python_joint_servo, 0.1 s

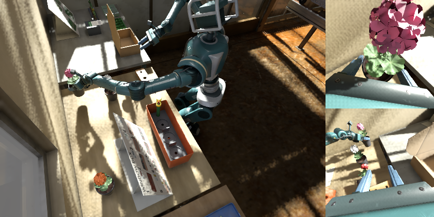R joints 127 22 -112 122 -125 43 86, 448 69 272, 63 55 -55, 66 -75 0, 46. L joints 89 52 -100 57 -92 29 9, 717 458 136, 79 0 -61, 0 -100 0, 89. Torso joints 340. Base. Camera -103 1024 1045, 21 -56 -80, -91 -41 5
right.servo_j([2.224, 0.381, -1.950, 2.126, -2.190, 0.743, 1.503])
right.gripper.move(0.046)
left.servo_j([1.560, 0.912, -1.749, 0.999, -1.605, 0.506, 0.161])
left.gripper.move(0.089)
torso.move(0.340)
base.move(0.000, 0.000, 0.000)

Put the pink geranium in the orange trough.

left.servo_j([1.649, 0.925, -1.720, 1.018, -1.603, 0.615, 0.148])
left.gripper.move(0.079)
